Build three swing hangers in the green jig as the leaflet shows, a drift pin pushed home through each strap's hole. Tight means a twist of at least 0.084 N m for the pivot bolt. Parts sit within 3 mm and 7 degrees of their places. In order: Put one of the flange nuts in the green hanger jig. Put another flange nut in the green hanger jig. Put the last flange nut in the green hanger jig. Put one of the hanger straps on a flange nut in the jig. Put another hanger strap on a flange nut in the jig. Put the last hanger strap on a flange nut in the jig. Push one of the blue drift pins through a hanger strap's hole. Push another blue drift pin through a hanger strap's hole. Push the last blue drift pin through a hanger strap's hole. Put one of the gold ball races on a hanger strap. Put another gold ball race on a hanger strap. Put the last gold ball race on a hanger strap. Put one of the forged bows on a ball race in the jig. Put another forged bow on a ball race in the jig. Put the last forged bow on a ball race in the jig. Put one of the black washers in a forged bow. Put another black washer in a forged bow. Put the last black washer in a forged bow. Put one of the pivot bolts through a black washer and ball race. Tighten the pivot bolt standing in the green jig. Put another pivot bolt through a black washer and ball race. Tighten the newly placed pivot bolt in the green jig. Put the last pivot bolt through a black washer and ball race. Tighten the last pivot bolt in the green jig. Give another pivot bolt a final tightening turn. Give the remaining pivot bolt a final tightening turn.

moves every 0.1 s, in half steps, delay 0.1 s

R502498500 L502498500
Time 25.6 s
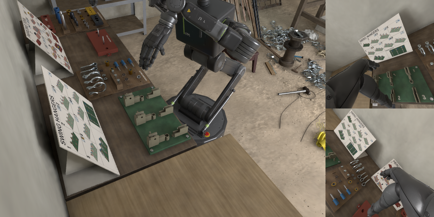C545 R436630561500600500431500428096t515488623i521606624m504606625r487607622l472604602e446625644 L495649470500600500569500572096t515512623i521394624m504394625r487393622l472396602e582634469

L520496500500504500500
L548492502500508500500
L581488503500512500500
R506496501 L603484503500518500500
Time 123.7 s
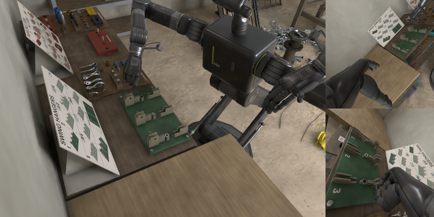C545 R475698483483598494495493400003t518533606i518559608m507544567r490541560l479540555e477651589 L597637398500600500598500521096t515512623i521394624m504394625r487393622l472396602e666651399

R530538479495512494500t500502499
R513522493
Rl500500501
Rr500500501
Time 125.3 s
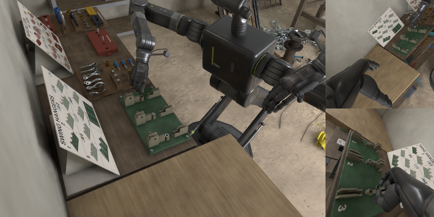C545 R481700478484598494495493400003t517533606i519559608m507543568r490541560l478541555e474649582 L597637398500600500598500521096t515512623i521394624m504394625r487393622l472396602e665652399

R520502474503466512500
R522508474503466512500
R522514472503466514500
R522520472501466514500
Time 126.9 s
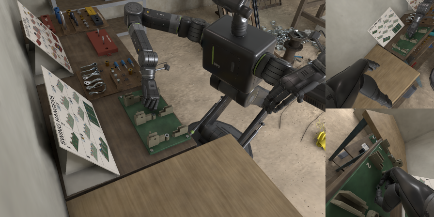C545 R490714465470594485544500410003t517533606i519559608m507543568r490541560l478541555e469650566 L597637398500600500598500521096t515512623i521394624m504394625r487393622l472396602e666651399

Rt501500500i500499500
Rt500499500i500501500
Rt500498500i500502500
R500500502t500497500i500503500
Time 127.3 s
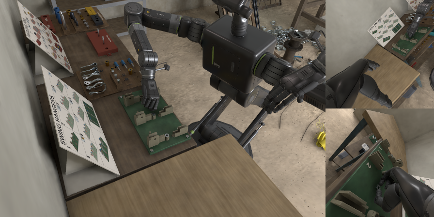C545 R490714465470594485544500410004t518532607i518559608m507543568r490541560l478541555e469650566 L597637398500600500598500521096t515512623i521394624m504394625r487393622l472396602e666651399

Rt500497500i500504500
Rt499493501i499508500m500500503r500500502l500500502
Rt500496500m500500504r500499503
Rt500497500m500500505r500499504
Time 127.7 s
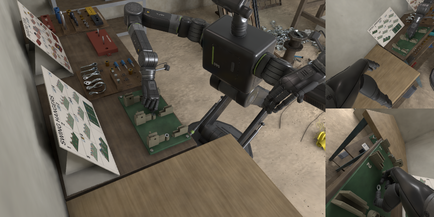C545 R490714465470594485544500410013t517527607i518566608m507543570r490541562l478541556e469650566 L597637398500600500598500521096t515512623i521394624m504394625r487393622l472396602e666651399

Rl500500502
Rr500500502
Rr500500502
Rl501498502
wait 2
R500484502500496500500m500500501
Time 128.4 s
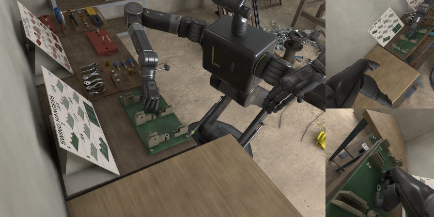C545 R490714465470594485544500410016t518525607i517568608m507543574r490540566l479539560e469650566 L597637398500600500598500521096t515512623i521394624m504394625r487393622l472396602e666651399

R500472502502492498500
R498470500505484492500
R496478500509476485500
R496480498511470483500
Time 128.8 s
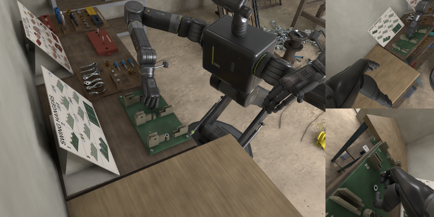C545 R490710465473595486549501413016t518525607i517568608m507543574r490540566l479539560e469648566 L597637398500600500598500521096t515512623i521394624m504394625r487393622l472396602e666651399

R498482500512468481500
R498480498514466481500
R498480498515466483500
R500480498515468485500
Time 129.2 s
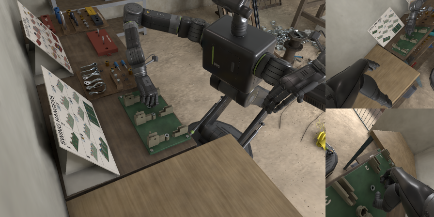C545 R489707465488599490567501426016t518525607i517568608m507543575r490540566l479539560e469650562 L597637398500600500598500521096t515512623i521394624m504394625r487393622l472396602e666651399

R500484498515470487500
R500488498513476491500e498496458
R500492500509484493500
R500494502506492497500
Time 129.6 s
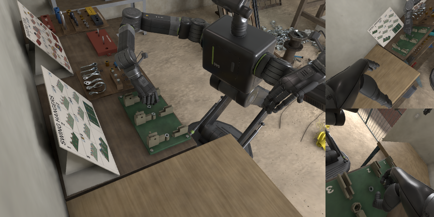C545 R490704465499600498581500442016t518525607i517568608m507543575r490540566l479539560e468651554 L597637397500600500598500521096t515512623i521394624m504394625r487393622l472396602e666651399

hold
R500498502500500500500
hold
hold
hold
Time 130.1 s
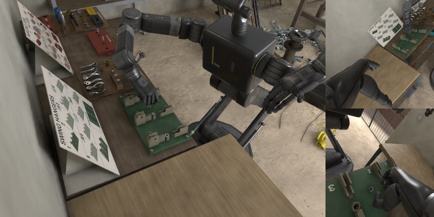C545 R490703464500600501583500445016t518525607i517568608m507543575r490540566l479539560e468651552 L597637398500600500598500521096t515512623i521394624m504394625r487393622l472396602e666651399

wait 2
R503518508
R505536512
R505544512
R505536508
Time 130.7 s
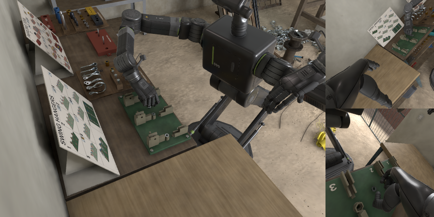C545 R490708466500600501583501445016t518525607i517568608m507543575r490540566l479539560e468652552 L597637398500600500598500521096t515512623i521394624m504394625r487393622l472396602e666651399

R502530504
R500524504e500504496
R500514502
R500502502498498500500
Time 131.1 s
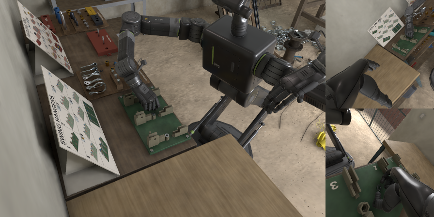C545 R491714466500600501583501445016t518525607i517568608m507543575r490540566l479539560e467655553 L597637398500600500598500521096t515512623i521394624m504394625r487393622l472396602e666651399

hold
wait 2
Rt500505500i500495500
hold
Ri501495500
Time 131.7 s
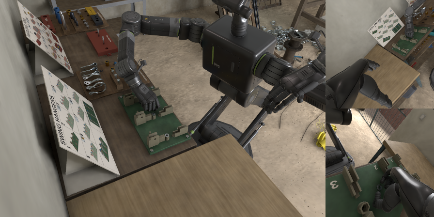C545 R491715466500600500584500445014t518526607i517567608m507543575r490540566l479539560e467655553 L597637398500600500598500521096t515512623i521394624m504394625r487393622l472396602e666651399

Rt500502500i501494500
Ri501494500
Rt500502500i500494500
Rt500503500i500494500
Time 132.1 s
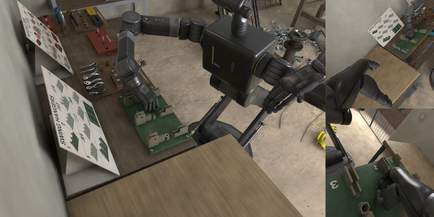C545 R491715466500600500584500445006t518531607i518560608m507543575r490540566l479539560e467655553 L597637398500600500598500521096t515512623i521394624m504394625r487393622l472396602e666651399

Rt500500499i500498499
Rt501502498i501497497m500500497r500500498l500501498
Rr500500497l500500497
Rt500504499i500497499m500500497
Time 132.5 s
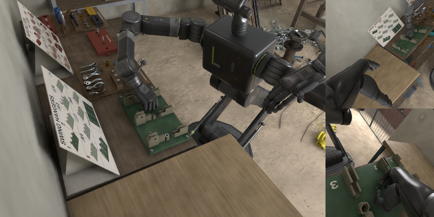C545 R491714466500600500584500445004t518531606i518557608m507543574r490540566l479539559e467655552 L597637398500600500598500521096t515512623i521394624m504394625r487393622l472396602e666651399

Rm500500497r500500497l500500497
Rm500500497r500500497
Ri501496498m500500497l501501498
Rm500500497r499501498l500501498
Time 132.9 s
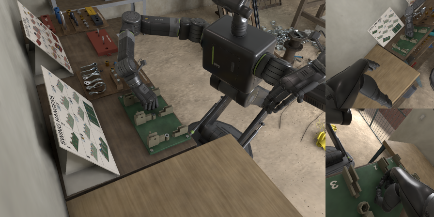C545 R491714466500600500584500445003t518533606i518558608m507544570r491540562l479539556e467655552 L597637398500600500598500521096t515512623i521394624m504394625r487393622l472396602e666651399

R500498502
R500486502500502500500
R500472504500504500500r500501499
R499464506498514500500
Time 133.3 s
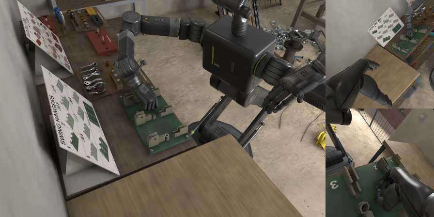C545 R490714466500600500583500445003t518533607i519558608m507544567r490541560l478540554e467655553 L597637397500600500598500521096t515512623i521394624m504394625r487393622l472396602e666651399

R497468510496524500500
R493472513494532501500
R491478515494536501500
R489482517494538501500
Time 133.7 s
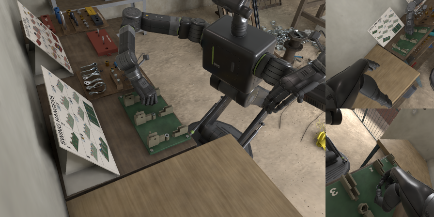C545 R490708467500600498574499433003t518533607i519558608m507544567r490542559l478540554e468652559 L597637398500600500598500521096t515512623i521394624m504394625r487393622l472396602e666651399

R490486519494538501500e510482549
R488488519494538503500
R488488519496538504500
R488492521496540504500
